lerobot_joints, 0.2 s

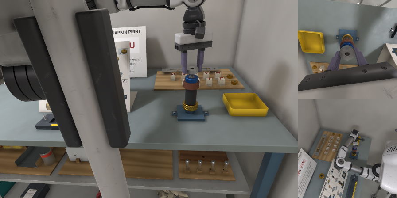R joints -11 109 83 114 71 88 -123, 525 -331 189, 0 -1 -100, -32 95 -1, 43. Torso joints 673. Base. Camera -75 -261 407, 87 13 -48, 11 -99 -7
{"j1.pos": -10.6, "j2.pos": 108.6, "j3.pos": 83.4, "j4.pos": 114.0, "j5.pos": 70.6, "j6.pos": 87.9, "j7.pos": -122.6, "grip.pos": 39, "t1.pos": 673.0, "forward.pos": 0.0, "left.pos": 0.0, "turn_left.pos": 0.0}

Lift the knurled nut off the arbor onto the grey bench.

{"j1.pos": -11.6, "j2.pos": 109.2, "j3.pos": 80.3, "j4.pos": 113.6, "j5.pos": 68.7, "j6.pos": 90.5, "j7.pos": -115.2, "grip.pos": 30, "t1.pos": 673.1, "forward.pos": -0.1, "left.pos": -0.1, "turn_left.pos": 0.0}
